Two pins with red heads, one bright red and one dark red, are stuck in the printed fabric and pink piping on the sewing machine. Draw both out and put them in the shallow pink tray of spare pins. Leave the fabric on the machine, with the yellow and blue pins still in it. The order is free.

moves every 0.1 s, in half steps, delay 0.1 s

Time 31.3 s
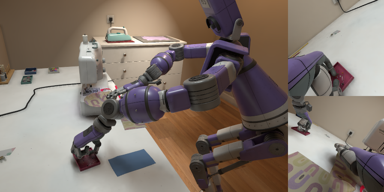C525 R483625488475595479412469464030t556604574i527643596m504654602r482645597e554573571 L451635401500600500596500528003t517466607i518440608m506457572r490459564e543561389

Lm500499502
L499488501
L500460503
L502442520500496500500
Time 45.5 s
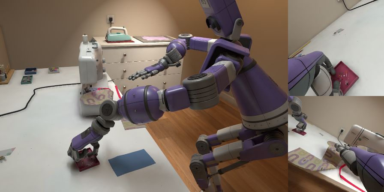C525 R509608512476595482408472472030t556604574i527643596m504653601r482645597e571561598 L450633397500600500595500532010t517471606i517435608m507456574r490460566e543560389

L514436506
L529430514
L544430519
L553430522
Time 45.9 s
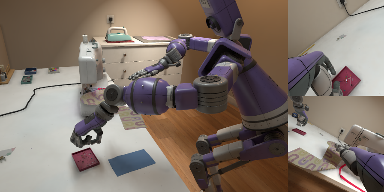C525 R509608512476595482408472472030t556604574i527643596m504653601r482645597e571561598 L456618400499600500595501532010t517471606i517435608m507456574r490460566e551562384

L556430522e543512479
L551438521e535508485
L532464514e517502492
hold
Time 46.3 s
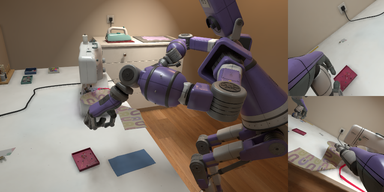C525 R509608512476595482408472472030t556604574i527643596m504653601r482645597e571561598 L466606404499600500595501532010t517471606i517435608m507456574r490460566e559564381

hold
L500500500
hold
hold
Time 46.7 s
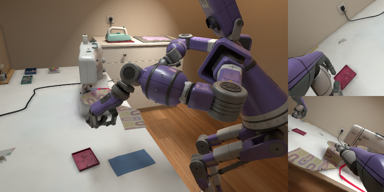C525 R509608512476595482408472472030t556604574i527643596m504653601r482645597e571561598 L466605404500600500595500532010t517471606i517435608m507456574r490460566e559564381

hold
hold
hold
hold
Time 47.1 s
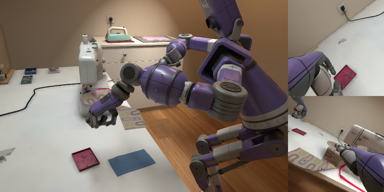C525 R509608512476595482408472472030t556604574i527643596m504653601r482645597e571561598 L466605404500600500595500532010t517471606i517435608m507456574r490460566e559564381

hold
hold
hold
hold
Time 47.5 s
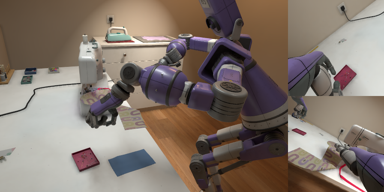C525 R509608512476595482408472472030t556604574i527643596m504653601r482645597e571561598 L466606404500600500595500532010t517471606i517435608m507456574r490460566e559564381

done
